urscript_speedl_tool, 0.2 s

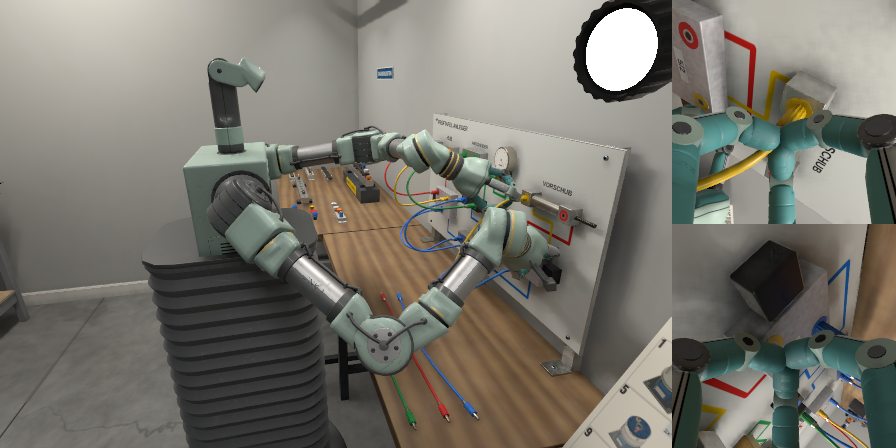R 417 386 766, 59 53 61, -81 32 49, 0, tips 0 -7 132, 7 3 135, -6 5 134. L 394 269 831, 88 46 -11, 39 -59 70, 1, tips 0 6 131, 8 -7 130, -7 -6 130. Base. Camera 610, -1 35 93, 100 4 0

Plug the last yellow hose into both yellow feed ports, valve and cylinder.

speedl(in_tool([0.001, 0.000, 0.001, 0.00, 0.00, 0.00]), a=5) # right
rq_move(255) # right
set_thumb([0.000, 0.000, 0.000]) # right
set_index([0.000, 0.000, 0.000]) # right
set_middle([0.000, 0.000, 0.000]) # right
speedl(in_tool([0.000, 0.000, 0.000, 0.00, 0.00, 0.00]), a=5) # left
rq_move(223) # left
set_thumb([0.000, 0.000, 0.000]) # left
set_index([0.000, 0.000, 0.000]) # left
set_middle([0.000, 0.000, 0.000]) # left
set_base([-0.002, 0.000, 0.00])
